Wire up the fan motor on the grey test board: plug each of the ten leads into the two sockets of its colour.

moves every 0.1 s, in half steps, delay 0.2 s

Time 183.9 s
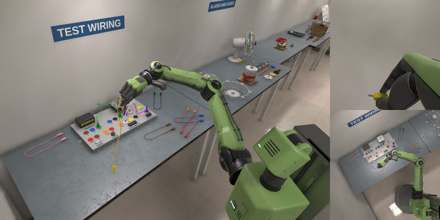C538 R466640438442570458479438425002t516533624i517555625m506545562r490543556e565639476

R506596541500480490500
R499598555500488490500t501515495i502487494
R496594567t501518494i502484493
R494588575501504496500t501520493i503482492
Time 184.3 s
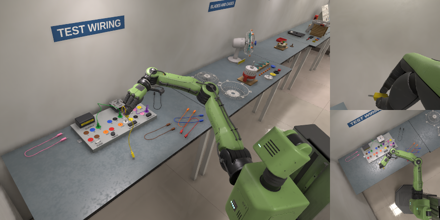C538 R469656443454574451487440421002t516533624i517555625m506545562r490543556e561646478

R492582582504510499500t502523491i504479490
R493574587508514502500t503525490i504477489
R492564591511518505500t504526489i502475487
R492558597515522508500i504475488
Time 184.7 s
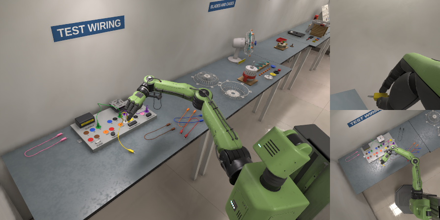C538 R468676459456576452484440421001t515534624i519555625m506545562r490543556e557656480

R492548599520524509500
R491542603524526510500
R489536604528528511500
R489532604532530512500
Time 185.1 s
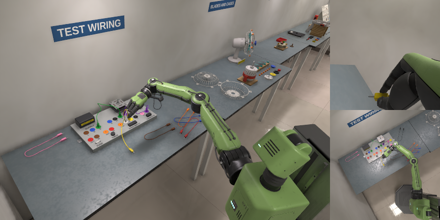C538 R466689481445577467475447419000t515535624i517555625m506545562r490543556e556661480

R489534604534530511500
R490540600537530509500
R490558588536528505500
R494572573533524500500t505525490i504475487
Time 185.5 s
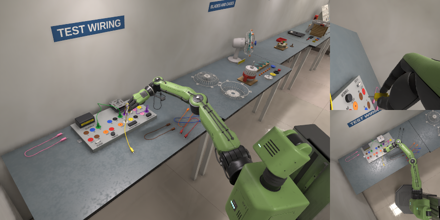C538 R464697505435576498460464416000t515535624i517555625m506545562r490543556e555664480

R497578545525516498500
R499574520517510498500
R500558506511506497500
R500540500507504498500t505518493i503482492
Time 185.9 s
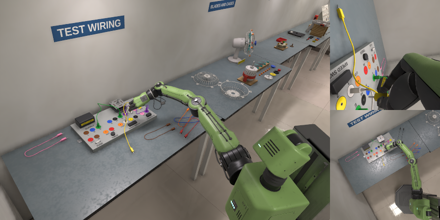C538 R463712522436572527446483417000t515534624i517555625m506545562r490543556e555668481

R499520498t504511497i501489496
R500506498
hold
Ri502489496
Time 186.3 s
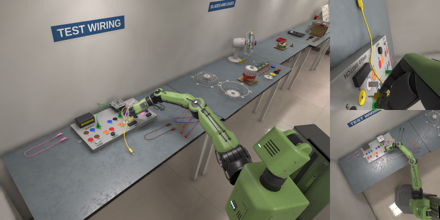C538 R463721523438571533443488418001t516534624i518555625m506545562r490543556e556671482

hold
hold
R499504504502504500500
R498510508502508500500
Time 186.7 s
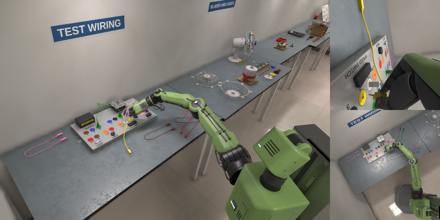C538 R463721523438571533443488418002t517533624i517555625m506545562r490543556e556671482

R500512506500506500500
R500510502500504500500
R500508500t500512496
R500508498500502500500
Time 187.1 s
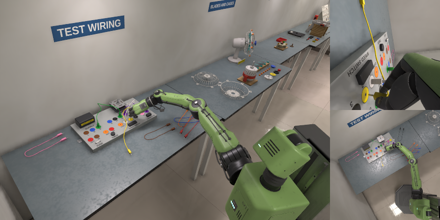C538 R463723524439571536440489421002t517533624i517555625m506545562r490543556e556672482

R500508498
R500506500500502500500
R500506500
R500506500t501513496i501487495
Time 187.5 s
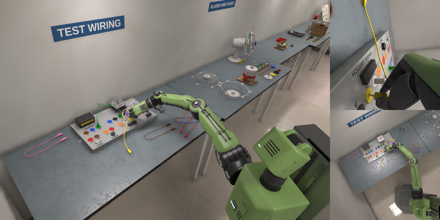C538 R463725524439571537439489421001t517534624i517555625m506545562r490543556e557673482

R500506500t502515495i502484494
Rt502518493i503482492
Rt503521492i504479490
Rt503523491i505477489
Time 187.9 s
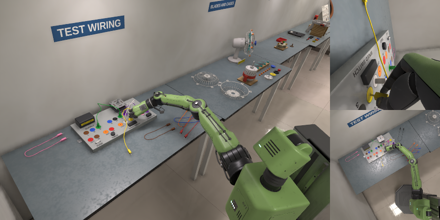C538 R463725524440570537439489422001t516534624i516555625m506545562r490543556e557673482

Rt503525489i505475487
R501506496507494498500
R500506494515486498500
R500512494515486498500t503525490
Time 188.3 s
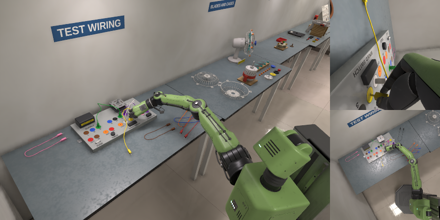C538 R463725524440570537439489422001t516534624i516555625m506545562r490543556e557673482

R501518496513492499500
R502520500
R503522505
R501520504500502500500
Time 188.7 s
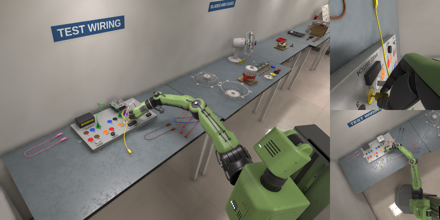C538 R463726523437567539445498416000t514535623i516555625m506545562r490543556e556672482

R501522504500504500500
R501522504500506498500
R503522505t507524490i505475488
R505522505t505524490
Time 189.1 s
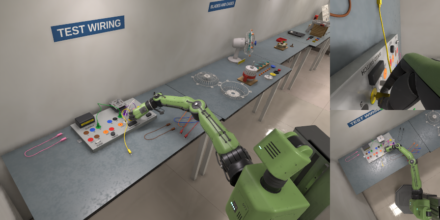C538 R463728523437566541445498417000t513535623i516555625m506545562r490543556e557674482

R505522505499500498500
R503522503
hold
R501520502500500500500
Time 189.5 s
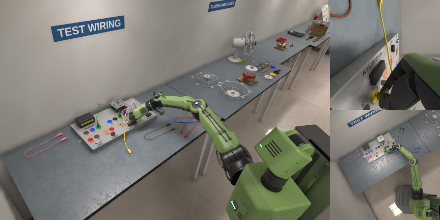C538 R463728523438566542444499417000t511536623i516556625m506545562r490543556e557673482

hold
hold
R500510502499500498500t506518494i504480491
R499502504498498500500t502506499i501493498
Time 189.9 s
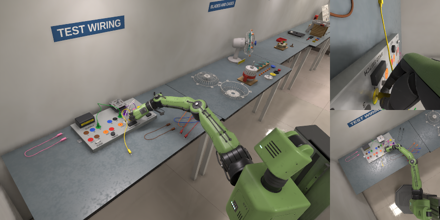C538 R463729523437566541444498417000t510536623i516556625m506545562r490543556e557674482

R499502504t500499500i500501500
R500500502t500498500i500502500
R500490502500498502500t500497500i500503500
R500478502497498503500
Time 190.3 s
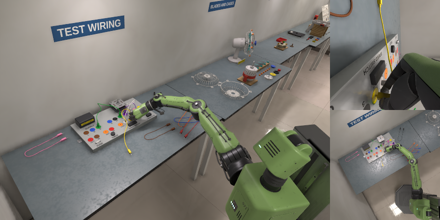C538 R463728523437566540445498417001t511534623i516557626m506545562r490543556e557674482

R500472502497498503500
R500474500497498503500t500501500
R500484500498498501500i499502500m500500502r500499502
Rt502500501r500499505
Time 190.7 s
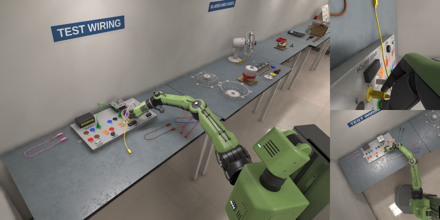C538 R462725524435566538446495416005t510532623i516560626m506545562r490543556e557673482

Rt503499501m500499507r500497507
Rt504499501i500501500m500499504r500498507
Rm500499507r500499505
Rm500500505r500500503
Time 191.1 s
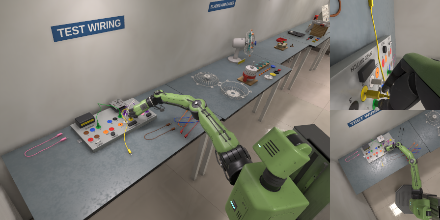C538 R462723524434566537447494415006t512532624i515562626m507544565r490542560e557673482

Rt501505500i501494500m500500506r500500502
R502498499500498500500
R503498497t500505500i500494500
R500498498500498500500t500504500i500494500
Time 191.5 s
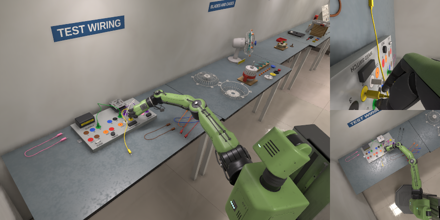C538 R462723524434566537447494415005t515532624i516561626m507543573r490540565e557673482

Rt500504500i501494500
Rt500505499i501494498
Rt502515494i503485493m500500497r500500498
R500504500t503527488i505473487r500500497
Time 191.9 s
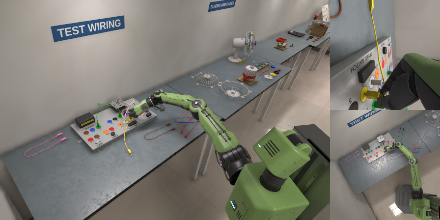C538 R463722523434566536448494415000t515537625i516555627m507544575r490540566e557673482

R500508500500502500500t503529487i505471486m500500497
R502512500i505471486m500500497r500500497
R502516500500502500500m500500497r500500497
R499520504500504500500t503520491i504479489m500500497
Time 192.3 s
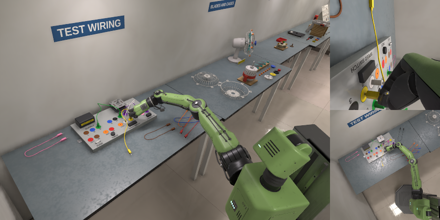C538 R463723523434565536448494415000t514539624i517553626m507544572r490540563e557673482

R499524504t503521491i504478489m500500497r500500497
R499526504m500500497
R499528504499504498500t503516494i503483492m500500497r500501498
R500530506t503510496i502488495m500501498
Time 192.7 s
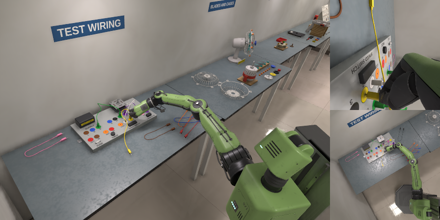C538 R463723523434565537447494416000t514542623i517550625m507544568r490540560e557673482

Rt502505499i501494498m500501500r500501500
Rm500500503r500500502
Rr500500503
R499530504m500499503
hold
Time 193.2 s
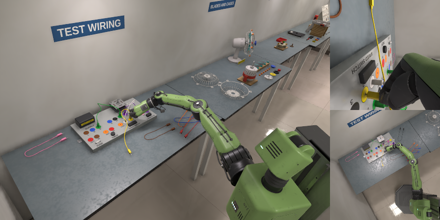C538 R463723523434564538446494416000t514542624i517551625m507544566r490541559e557674482

Ri501493497
Rm500500501r500500501
R499522504499500498500t502504498i501495498
R499508504498498500500t502498500i500501500m500500503r500499502
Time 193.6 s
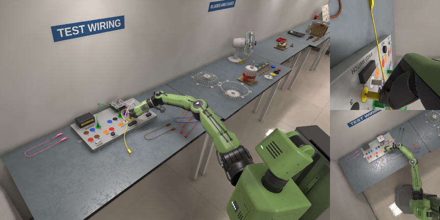C538 R463723523434564538446494416000t514542624i517551625m507543569r490541561e557674482

R497502503498496500500t501492500i499508500m500500504r500499504
Rt500490501i498511500m500500504
R498502501t500489501i498513500
Rt501491501i499509500
